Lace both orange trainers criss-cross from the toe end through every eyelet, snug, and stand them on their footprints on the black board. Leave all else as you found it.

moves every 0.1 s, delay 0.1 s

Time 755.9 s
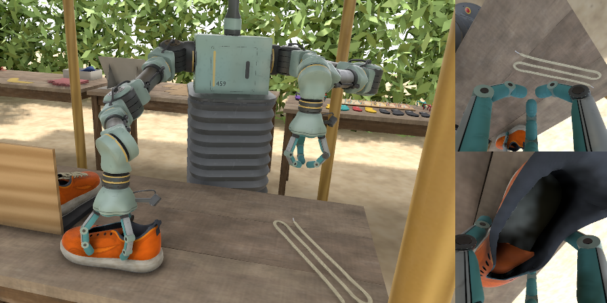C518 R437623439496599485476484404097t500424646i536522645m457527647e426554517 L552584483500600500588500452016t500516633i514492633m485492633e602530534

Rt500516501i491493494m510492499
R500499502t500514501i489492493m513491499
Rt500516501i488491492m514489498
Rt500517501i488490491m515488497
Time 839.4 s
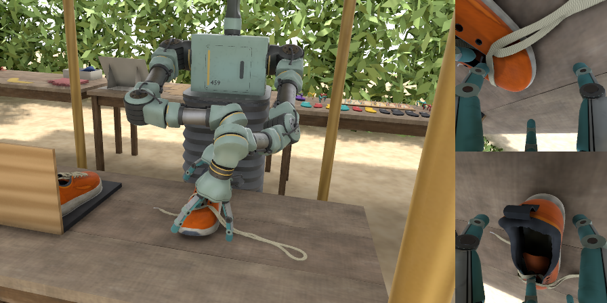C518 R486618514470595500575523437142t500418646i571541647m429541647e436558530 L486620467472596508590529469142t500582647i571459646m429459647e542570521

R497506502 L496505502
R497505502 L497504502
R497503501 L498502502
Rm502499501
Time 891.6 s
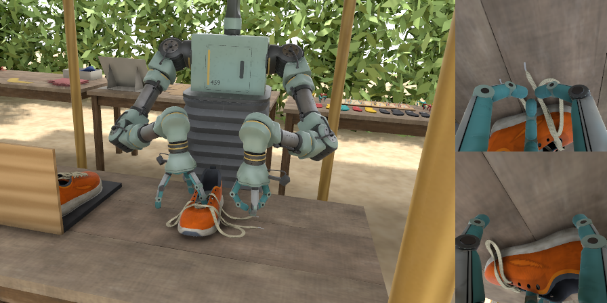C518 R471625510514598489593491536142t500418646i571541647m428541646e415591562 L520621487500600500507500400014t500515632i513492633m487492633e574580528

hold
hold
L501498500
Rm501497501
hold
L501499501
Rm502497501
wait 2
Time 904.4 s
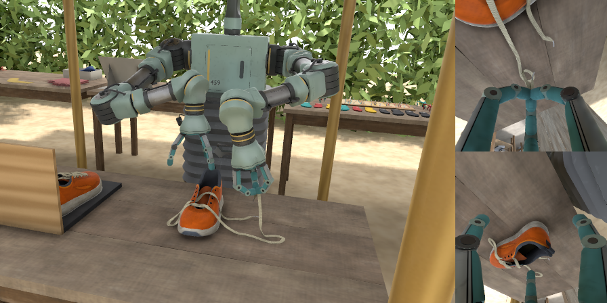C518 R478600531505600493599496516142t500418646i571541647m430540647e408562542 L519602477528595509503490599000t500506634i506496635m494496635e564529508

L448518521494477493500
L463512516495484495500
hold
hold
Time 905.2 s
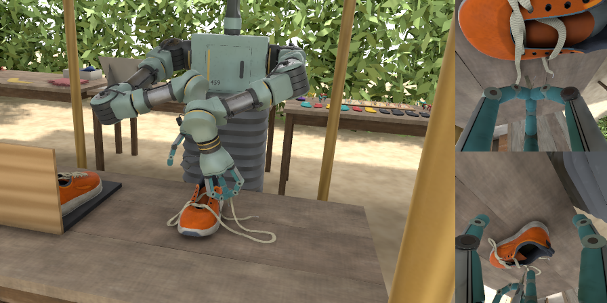C518 R478600531506600493599496516142t500418646i571541647m430540647e408562542 L503608484534594510478497597000t500506634i506496635m494496635e543531509

hold
L501498501
L502498501
hold
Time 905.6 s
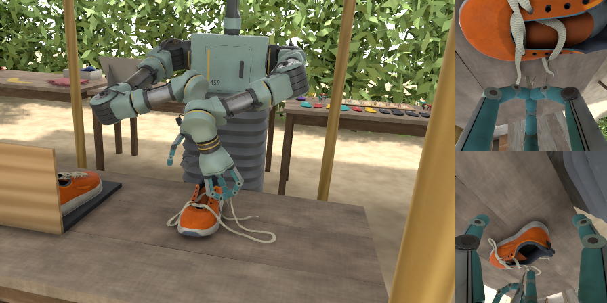C518 R478600531506600493599496516142t500418646i571541647m430540647e408562542 L503608484534594510478497597000t500506634i506496635m494496635e543531509

R501499501
L501499501
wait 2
L500495502496495507500
L499491504492489514500
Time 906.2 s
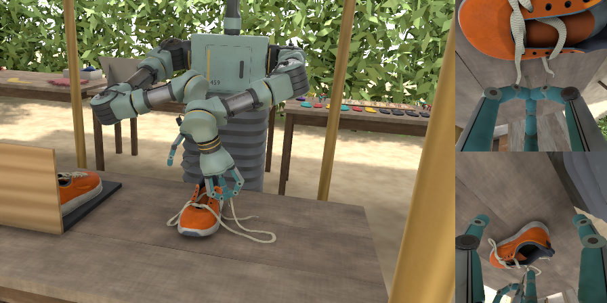C518 R478601531506600493599496516142t500418646i571541647m430540647e408562542 L503608484534594510478497597000t500506634i506496635m494496635e543531509

L498488505490485520500
L497489507490484522500
L496493508491484523500
L495496508491484523500
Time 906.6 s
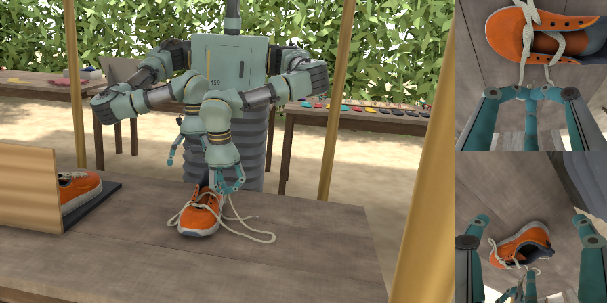C518 R478600531506600493599496516142t500418646i571541647m430540647e408562542 L502606485511599504462501593000t500506634i506496635m494496635e556528508

L494500510493484524500
L493502510494485523500e542523509
L495502508496489516500e528519507
Le513513504
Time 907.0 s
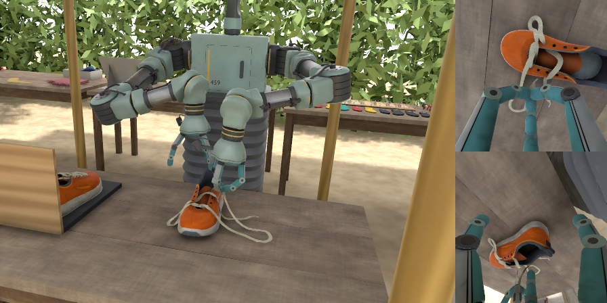C518 R478601531506600493599496516142t500418646i571541647m430540647e408562542 L499606488484599496447495584000t500506634i506496635m494496635e573532510

hold
L499499501500500501500
hold
hold
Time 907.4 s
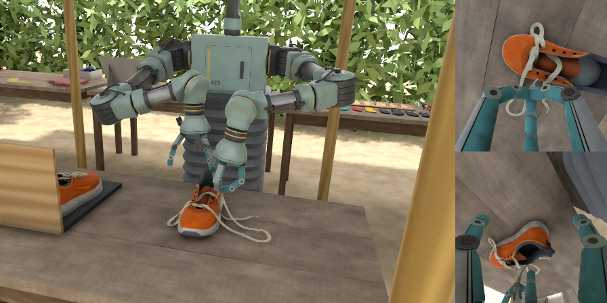C518 R478600531506600493599496516142t500418646i571541647m430540647e408562541 L498606488480598494444494583000t500506634i506496635m494496635e577535511

L501497501500495503500
L502497501500489506500
L503497502499485508500
L503499503499484509500
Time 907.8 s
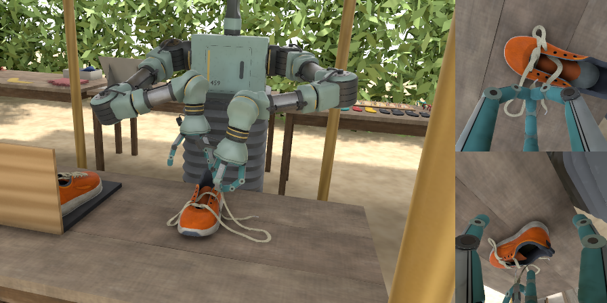C518 R478600531506600493599496516142t500418646i571541647m430540647e408562541 L498606488476597493439491579000t500506634i506496635m494496635e578535511

L502501504499484509500
L501503504500485509500
L500502503500489507500
hold
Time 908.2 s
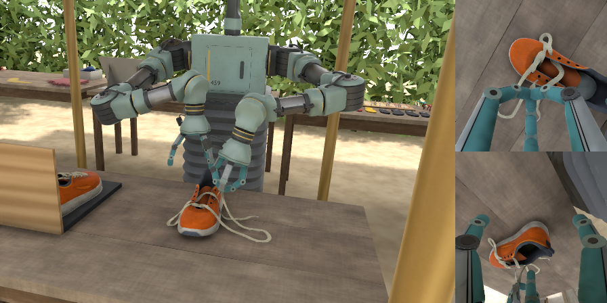C518 R478600531506600493599496516142t500418646i571541647m430540647e408562541 L499607489468594487427484566000t500506634i506496635m494496635e584538513

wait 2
L499499501
L498500501
L497501501
L496501501
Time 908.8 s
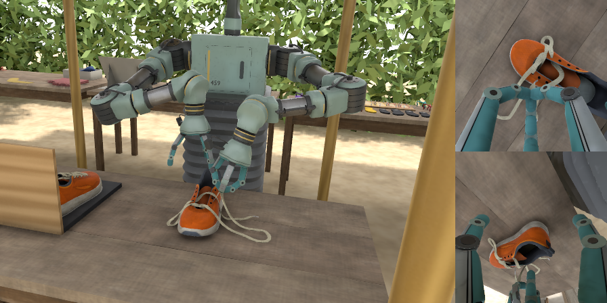C518 R478600531506600493599496516142t500418646i571541647m430540647e408562541 L499607489467593486425483564000t500506634i506496635m494496635e585539514

L496501502
L497502502
L498502502
L499503502
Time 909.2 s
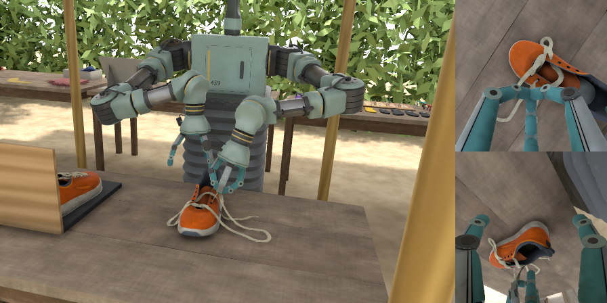C518 R478600531506600493599496516142t500418646i571541647m430540647e408562541 L497608489467593486425483564000t500506634i506496635m494496635e584540513

L498502503
L498502503
hold
hold
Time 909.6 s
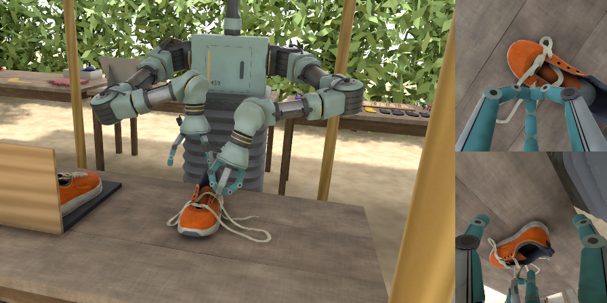C518 R478600531506600493599496516142t500418646i571541647m430540647e408562541 L497609489467593486425483564000t500506634i506496635m494496635e584541513

hold
R497511491500503500500 L500500501
R495523483500506500500
R494533483 L500501501503498502500
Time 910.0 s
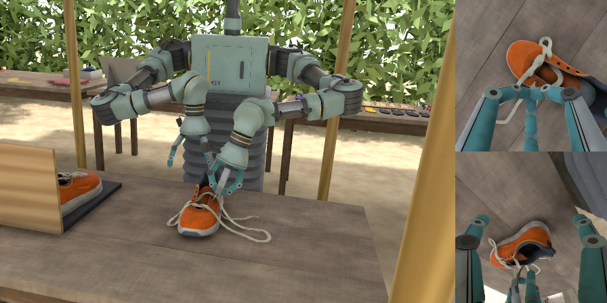C518 R478602529505600493599496514142t500418646i571541647m430540647e408562542 L497609489467593486425483564000t500506634i506496635m494496635e584541513

R496534491e503537522 L500501500505497503500
R498529498 L501501500506496504500
R500523501 L501500501505497503500
R500518501 L501500501504497503500
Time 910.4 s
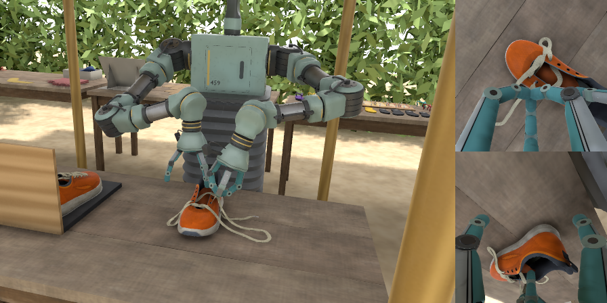C518 R476613525505600493599496511142t500418646i571541647m429541647e409574548 L496610489464593490424477560000t500506634i506496635m494496635e584542514

R500517502 L501501501504497502500
R500517501 L500501501504497502500
R500517501 L500501501504497503500
R500512500m499500500 L500501501506497504500
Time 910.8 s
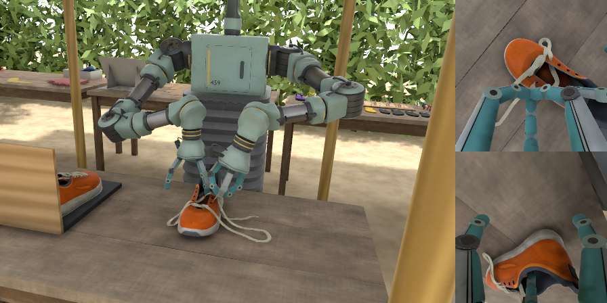C518 R476620526505600493599496511142t500418646i571541647m430541647e410580553 L497611489462592493422472557000t500506634i506496635m494496635e585543514

R500507501 L501502500508495505500
R501503501e503508505 L501502500509494506500
R501502501 L501502500510494506500
R500502501 L501502501510494507500
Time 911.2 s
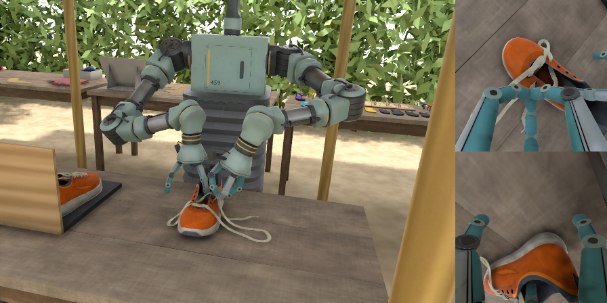C518 R476623526505600493599495511142t500418646i571541647m429541647e410583555 L497612489457590499421463549000t500506634i506496635m494496635e586545515

Rm499500499 L501502500511493507500
L501502500511492507500
R500500501 L500503500512492507500
L500504501513492508500
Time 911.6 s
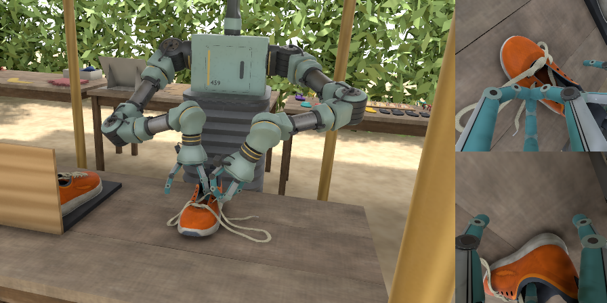C518 R476623526505600492599496511142t500418646i571541647m429541646e411584556 L497613489450586507421451537000t500506634i506496635m494496635e588548516

Rm499500500 L499504501513492509500
L500503501510494507500
Rm499500500
hold
